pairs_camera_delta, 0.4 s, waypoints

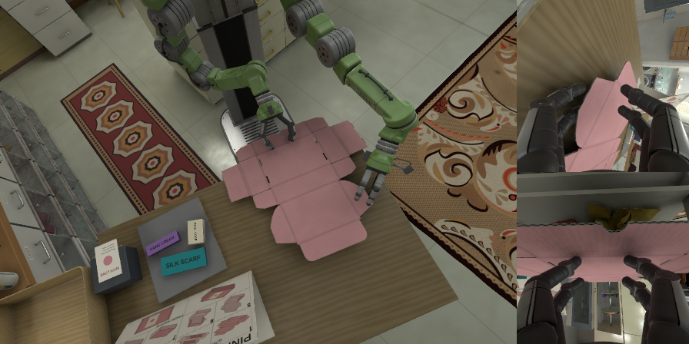R 82 -111 975, 37 91 21, 92 -38 2, 61, tips 19 -38 147, 18 38 147, -18 38 147, -18 -38 147. L 331 75 830, -29 91 29, -41 16 -90, 49, tips 18 33 147, 18 -33 147, -18 -33 147, -18 32 147. Base. Camera 1771, -13 -37 -92

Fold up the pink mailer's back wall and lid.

R: position x=+13 y=+28 z=-39 rotation rx=-3.4 ry=+1.3 rz=+0.0 thumb thumb_x=+0 thumb_y=+0 thumb_z=+0 index index_x=+0 index_y=-1 index_z=+0 middle middle_x=+0 middle_y=+0 middle_z=+0 ring ring_x=+0 ring_y=+0 ring_z=+0 | L: position x=-4 y=+2 z=-1 rotation rx=-0.6 ry=+0.1 rz=-0.2 grip=+1 thumb thumb_x=+0 thumb_y=+0 thumb_z=+0 index index_x=+0 index_y=+0 index_z=+0 middle middle_x=+0 middle_y=+0 middle_z=+0 ring ring_x=+0 ring_y=+0 ring_z=+0 | base forward=+0 left=+0 turn_left=+0.0
